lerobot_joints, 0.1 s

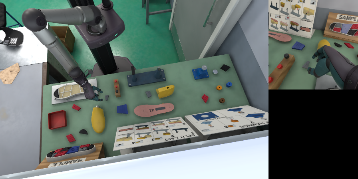R joints 74 53 21 120 108 29 -132, 409 -216 905, 25 45 -86, 89 -46 2, 23, tips 15 20 124, 15 73 125, 6 44 74, -10 40 66, -21 39 59. Torso joints 779. Base. Camera 878 -188 1999, -32 15 -93, 56 83 -6
{"j1.pos": 74.3, "j2.pos": 53.5, "j3.pos": 21.2, "j4.pos": 119.8, "j5.pos": 107.7, "j6.pos": 29.1, "j7.pos": -131.9, "grip.pos": 24, "thumb_x.pos": 15.0, "thumb_y.pos": 20.4, "thumb_z.pos": 124.0, "index_x.pos": 15.1, "index_y.pos": 73.2, "index_z.pos": 125.3, "middle_x.pos": 6.3, "middle_y.pos": 43.6, "middle_z.pos": 74.2, "ring_x.pos": -10.1, "ring_y.pos": 40.0, "ring_z.pos": 66.2, "little_x.pos": -21.4, "little_y.pos": 39.3, "little_z.pos": 59.2, "t1.pos": 779.4, "forward.pos": 0.0, "left.pos": 0.0, "turn_left.pos": 0.0}

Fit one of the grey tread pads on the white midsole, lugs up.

{"j1.pos": 72.2, "j2.pos": 55.5, "j3.pos": 20.5, "j4.pos": 119.7, "j5.pos": 114.7, "j6.pos": 29.3, "j7.pos": -135.8, "grip.pos": 23, "thumb_x.pos": 14.3, "thumb_y.pos": 21.0, "thumb_z.pos": 124.0, "index_x.pos": 15.1, "index_y.pos": 73.0, "index_z.pos": 125.2, "middle_x.pos": 6.3, "middle_y.pos": 43.8, "middle_z.pos": 74.0, "ring_x.pos": -10.2, "ring_y.pos": 40.3, "ring_z.pos": 65.9, "little_x.pos": -21.1, "little_y.pos": 39.3, "little_z.pos": 59.3, "t1.pos": 779.5, "forward.pos": 0.1, "left.pos": -0.1, "turn_left.pos": 0.0}
